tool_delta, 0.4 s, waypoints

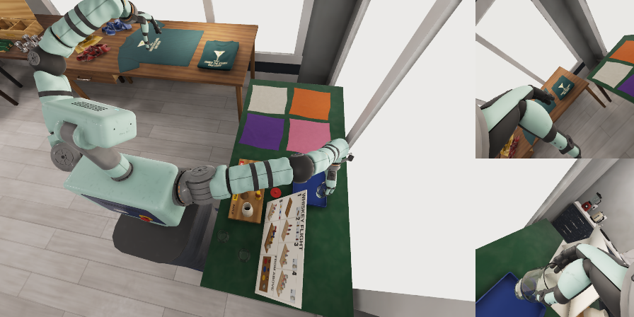R 343 935 354, -1 100 -1, -18 -1 -98, 43, tips 12 7 104, 18 62 105, 3 62 106. L -351 469 791, 0 100 0, -24 0 -97, 81, tips 13 10 103, 18 -89 104, 3 -90 105. Base. Camera 1129, -5 87 49, 100 6 0

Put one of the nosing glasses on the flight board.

R459457490500500498485t501518498i499490498m500493498 L500500500 B500500500
